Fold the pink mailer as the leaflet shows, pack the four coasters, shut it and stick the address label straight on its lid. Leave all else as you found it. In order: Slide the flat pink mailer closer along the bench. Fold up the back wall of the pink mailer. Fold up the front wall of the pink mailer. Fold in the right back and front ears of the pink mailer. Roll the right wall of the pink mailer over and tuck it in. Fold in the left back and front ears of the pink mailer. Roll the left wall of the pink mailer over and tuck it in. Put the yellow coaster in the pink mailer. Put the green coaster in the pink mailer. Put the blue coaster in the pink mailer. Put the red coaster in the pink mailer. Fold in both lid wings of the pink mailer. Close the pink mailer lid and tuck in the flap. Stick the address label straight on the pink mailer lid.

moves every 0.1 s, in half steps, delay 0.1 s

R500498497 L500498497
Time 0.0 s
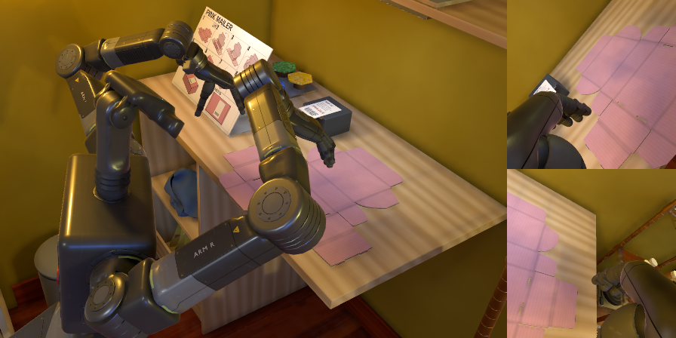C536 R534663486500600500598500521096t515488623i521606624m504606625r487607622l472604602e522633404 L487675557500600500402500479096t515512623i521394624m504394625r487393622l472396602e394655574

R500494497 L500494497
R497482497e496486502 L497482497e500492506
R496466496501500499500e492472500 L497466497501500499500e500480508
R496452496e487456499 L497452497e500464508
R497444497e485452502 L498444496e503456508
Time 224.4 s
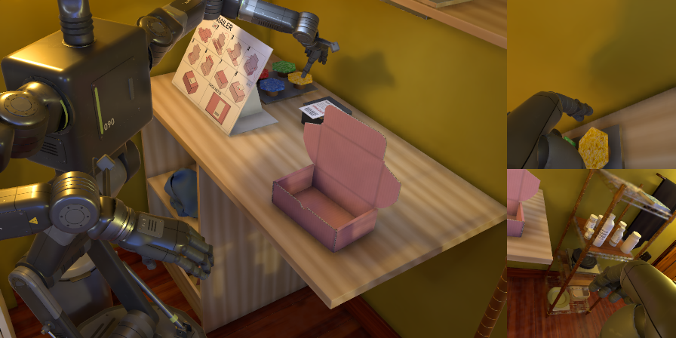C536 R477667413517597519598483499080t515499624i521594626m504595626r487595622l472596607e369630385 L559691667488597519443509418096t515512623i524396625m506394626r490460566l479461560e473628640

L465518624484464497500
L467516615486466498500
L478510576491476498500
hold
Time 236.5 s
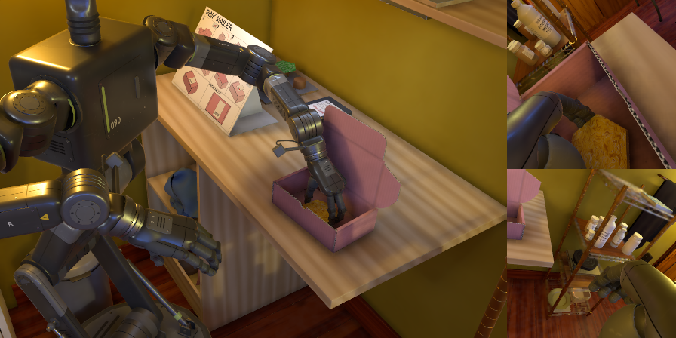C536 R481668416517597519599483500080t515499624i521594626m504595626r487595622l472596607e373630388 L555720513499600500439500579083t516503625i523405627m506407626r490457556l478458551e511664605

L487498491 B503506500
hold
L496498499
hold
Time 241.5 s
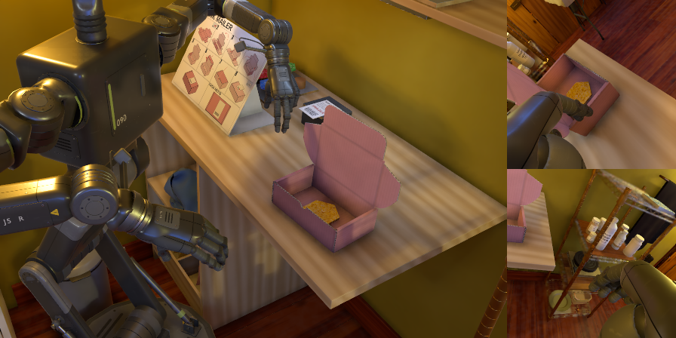C536 R483668418517597519598483500080t515499624i521594626m504595626r487595622l472596607e375630390 L524682568492600503467495594096t515512623i523397625m506394625r490460566l479461560e470628648

L538486620481464507500
L540490608490462502500
L542498594501460499500
L546500584510460495500
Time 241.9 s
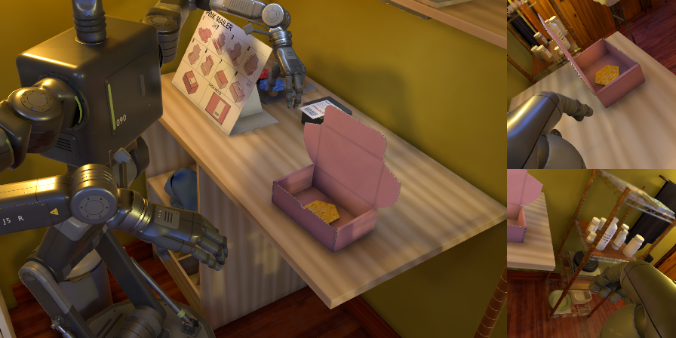C536 R483667418517597519598483500080t515499624i521594626m504595626r487595622l472596607e375630390 L530679591490599487446506584096t515512623i523397625m506394625r490460566l479461560e455627651

L550504579512458495500
L551506575514458494500
L551508575514458494500
L551508575514458494500
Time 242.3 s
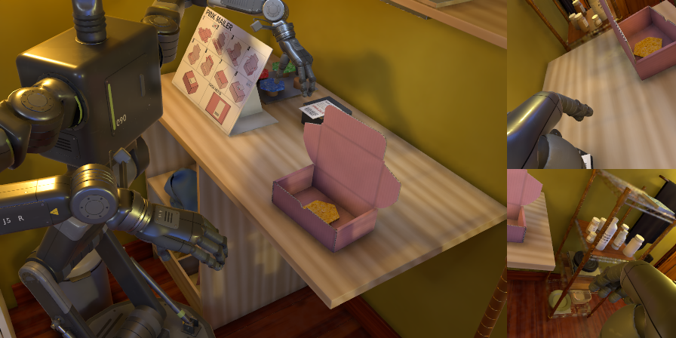C536 R483667418517597519598483500080t515499624i521594626m504595626r487595622l472596607e375630390 L539680607496599491426503567096t515512623i523397625m506394625r490460566l479461560e451624651

L553506576514458494500e506494500
L553508576514458494500
L554508575514458494500
L554508575515458495500
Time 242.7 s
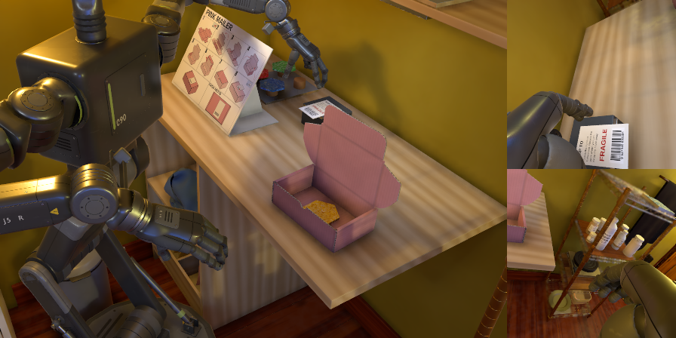C536 R483667418517597519598483500080t515499624i521594626m504595626r487595622l472596607e375630390 L549681622501600499410502544096t515512623i523397625m506394625r490460566l479461560e452623651

L552506573515458492500
L548508575515456492500
L537510576514458494500
L527510578512458495500
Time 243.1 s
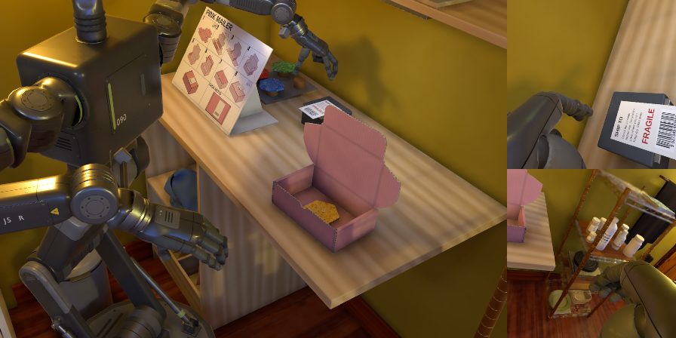C536 R483667418517597519598483500080t515499624i521594626m504595626r487595622l472596607e375630390 L558683637504600508402503518096t515512623i523397625m506394625r490460566l479461560e457621650

L513510584508456497500
L502512591503456497500
L486514597500456500500e494502500
L473514599497456500500e490504502
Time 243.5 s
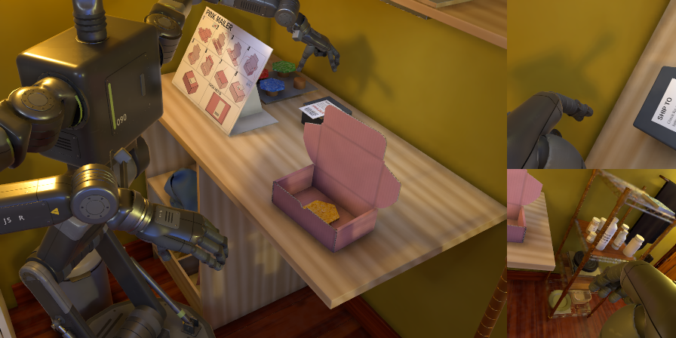C536 R483667418517597519598483500080t515499624i521594626m504595626r487595622l472596607e375630390 L561685653503599514401505490096t515512623i523397625m506394625r490460566l479461560e459621650

L466514601497456500500
L465512600497456500500
L465514600497456500500
L463514598499454501500
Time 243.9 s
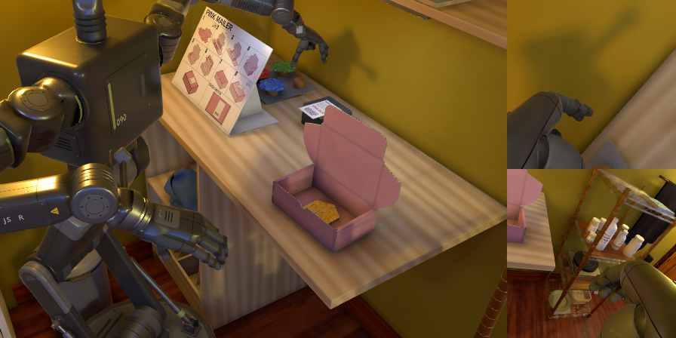C536 R483667418517597519598483500080t515499624i521594626m504595626r487595622l472596607e375630390 L555688672499599512408504462096t515512623i523397625m506394625r490460566l479461560e458621650

L463514598499454501500
L463514598497456500500
L463514601497456500500
L463514601497456500500
